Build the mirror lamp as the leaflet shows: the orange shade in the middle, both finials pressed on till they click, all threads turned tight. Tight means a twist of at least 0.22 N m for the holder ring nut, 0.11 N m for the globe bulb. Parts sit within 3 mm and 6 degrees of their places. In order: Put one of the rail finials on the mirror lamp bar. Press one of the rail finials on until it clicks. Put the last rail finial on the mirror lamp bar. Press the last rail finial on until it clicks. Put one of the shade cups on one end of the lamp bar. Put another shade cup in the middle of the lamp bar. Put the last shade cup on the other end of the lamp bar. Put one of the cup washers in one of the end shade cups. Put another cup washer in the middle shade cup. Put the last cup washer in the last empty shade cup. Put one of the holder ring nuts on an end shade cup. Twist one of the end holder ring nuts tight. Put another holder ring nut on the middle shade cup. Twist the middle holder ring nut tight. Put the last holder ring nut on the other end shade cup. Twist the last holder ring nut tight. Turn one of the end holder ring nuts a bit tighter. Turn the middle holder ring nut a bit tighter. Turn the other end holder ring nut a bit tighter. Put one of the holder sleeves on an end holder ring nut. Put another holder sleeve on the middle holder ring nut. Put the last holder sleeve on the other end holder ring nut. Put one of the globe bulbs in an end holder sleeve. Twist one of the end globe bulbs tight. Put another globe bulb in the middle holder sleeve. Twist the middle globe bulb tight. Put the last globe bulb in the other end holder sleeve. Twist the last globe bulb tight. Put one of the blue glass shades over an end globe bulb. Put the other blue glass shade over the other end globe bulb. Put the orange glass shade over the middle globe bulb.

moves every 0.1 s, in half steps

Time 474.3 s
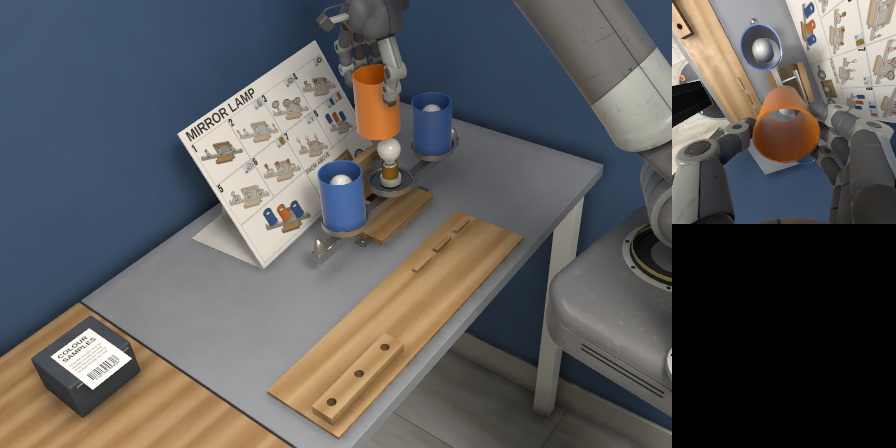C538 R508656549498600503457497590074t500453676i530541678m500550678r470541678e546568458

R522520529
R508530509
R501528501
R499518499
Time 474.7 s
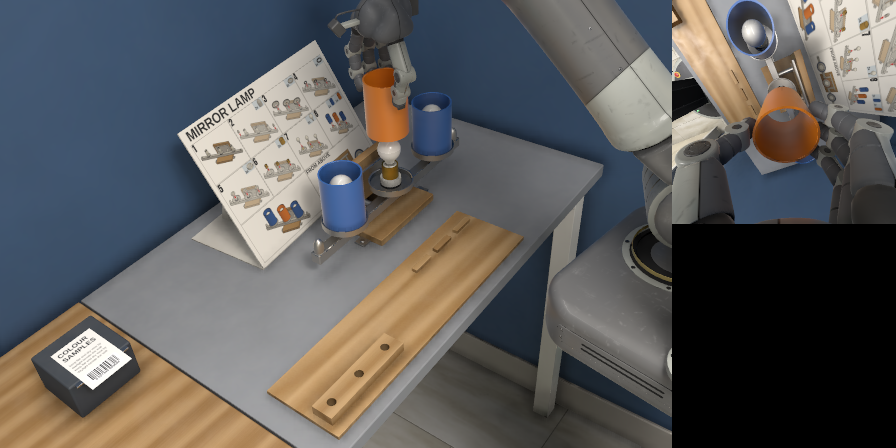C538 R510662553498600503457497590074t500453676i530541678m500550678r470541678e545570461

hold
hold
hold
hold
hold
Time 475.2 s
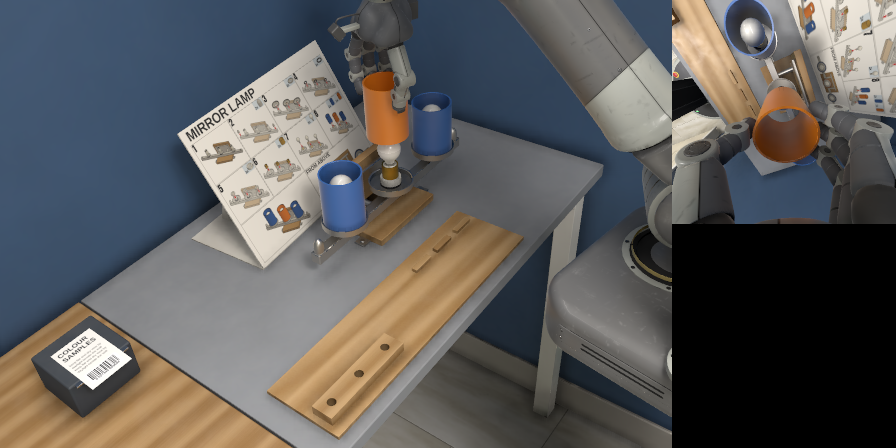C538 R510663553498600503457497590074t500453676i530541678m500550678r470541678e545570461

R503508500
R501522499
R501540499
R500552500
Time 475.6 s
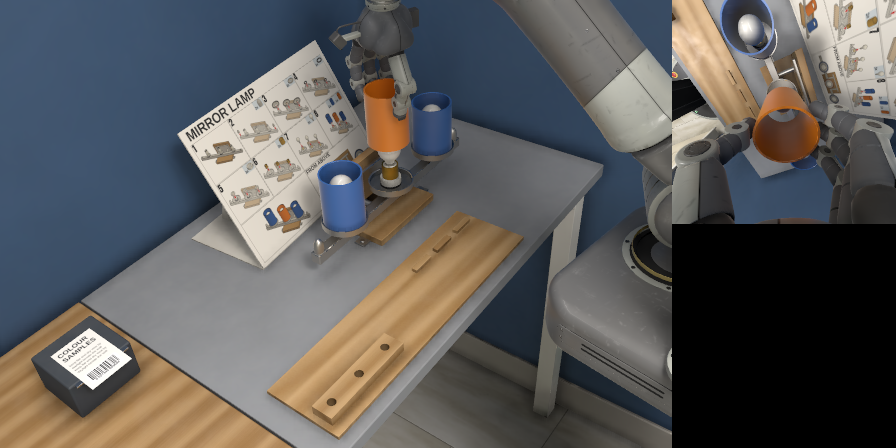C538 R511668553499600503457497590074t500453676i530541678m500550678r470541678e544572462

R500562500
R500566500e476522507
R501560499
R500552500
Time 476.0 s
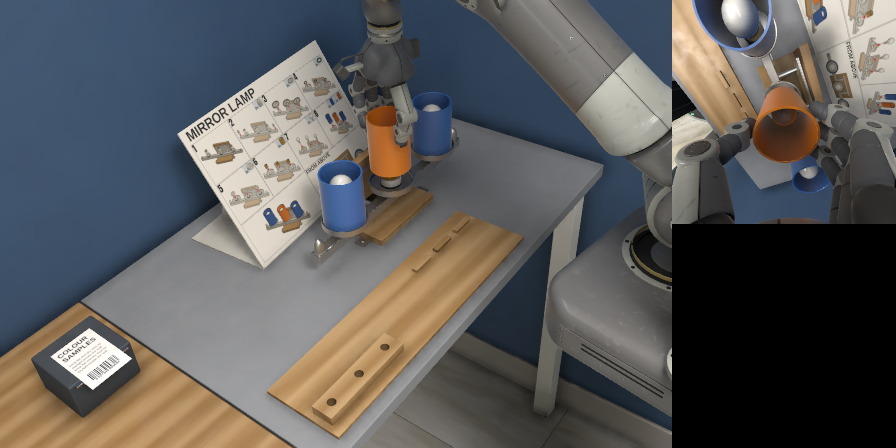C538 R511682553499600503457497590074t500453676i530541678m500550678r470541678e539576464

R500536500
R501524499
R501516499
R500514500
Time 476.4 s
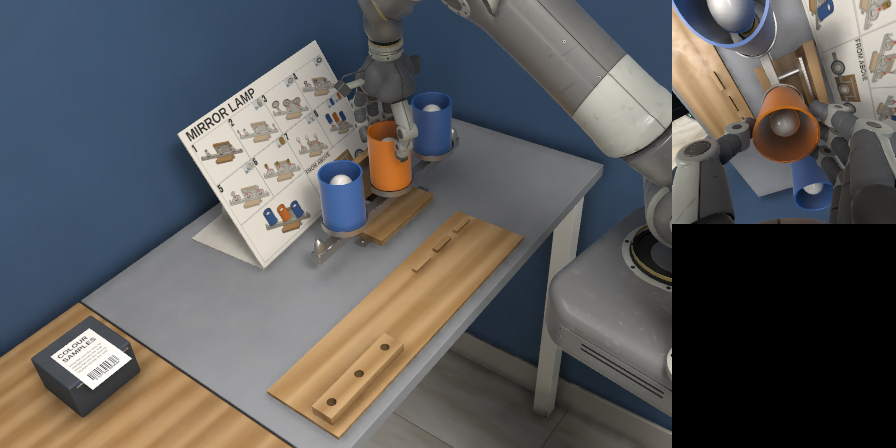C538 R511689553499600503457497590074t500453676i530541678m500550678r470541678e537578465

R500512500
R500510500
hold
hold
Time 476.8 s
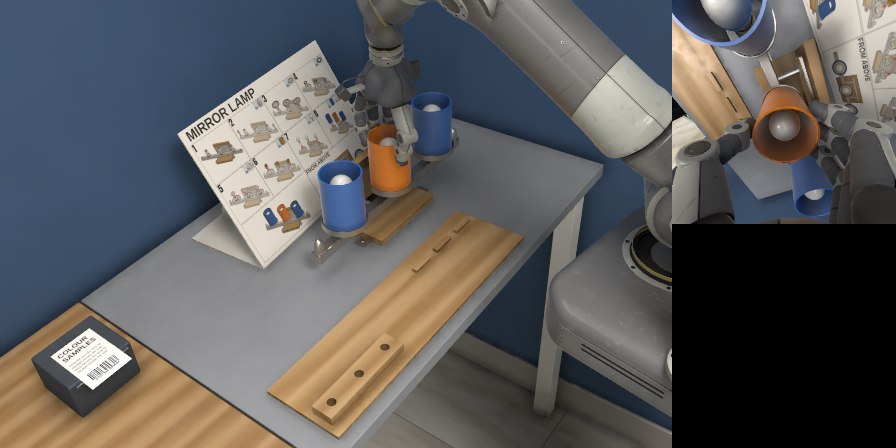C538 R511691553498600503457496590074t500452676i530540678m500550678r470541678e537579466

hold
Rt500508500i500498500m500491500r500498500
Rt500501500i500499500m500500501r500500501
R500496500t500499500i500502500m500502500r500502500
R500488500t500498500i500503500m500503500r500503500
R500466500t500496500i500504500m500503500r500504500
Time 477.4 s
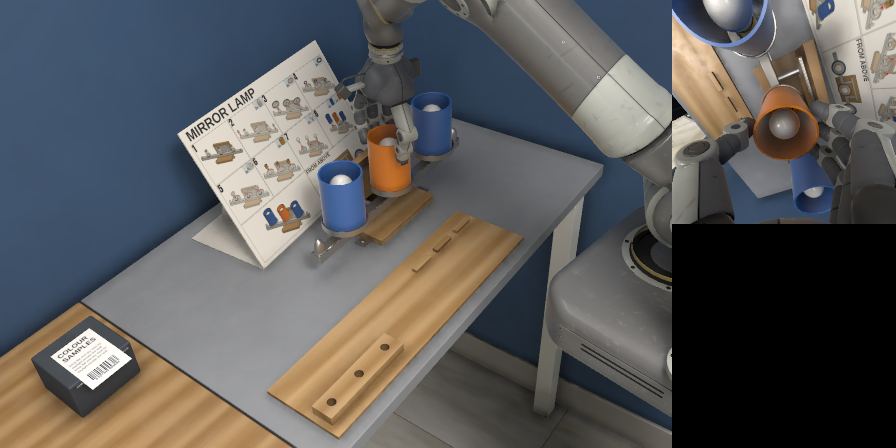C538 R511689553499600503457496590079t500450676i530543678m500553679r470543678e537579465

R500444500t500492500i500511500m500507500r500511500
R501432501t500491500i500513500r500512500
R501430501t500494500m500503499r500510500e517482486
R500430500m500499499e516482488
